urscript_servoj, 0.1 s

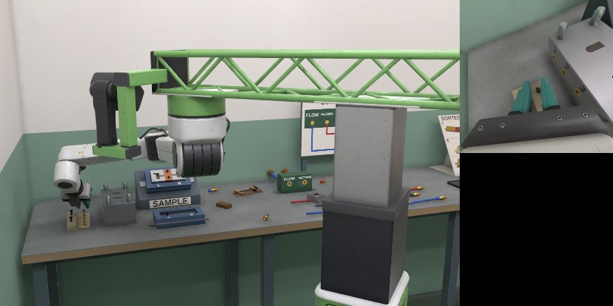R joints 45 82 -96 68 -143 80 92, 986 -243 876, 37 -64 -67, -86 -50 0, 22. Torso joints 379. Base. Camera -327 1020 1455, 47 -85 -22, -88 -48 -1
servoj([0.7886, 1.4388, -1.6811, 1.1918, -2.4968, 1.3887, 1.6071])
rq_move(196)
set_torso([0.379])
set_base([0.000, 0.000, 0.0000])

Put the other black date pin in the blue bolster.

servoj([0.7806, 1.4182, -1.6874, 1.1580, -2.5129, 1.3578, 1.6036])
